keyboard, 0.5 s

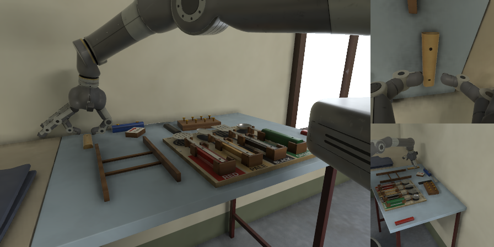R -354 214 698, -25 96 14, -89 -17 -43, 30, tips 0 -28 157, 30 124 157, 0 25 160, -30 125 157. Camera 248, -1 26 97, 100 2 0

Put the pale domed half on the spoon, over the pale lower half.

> f20 w1 e1 x1
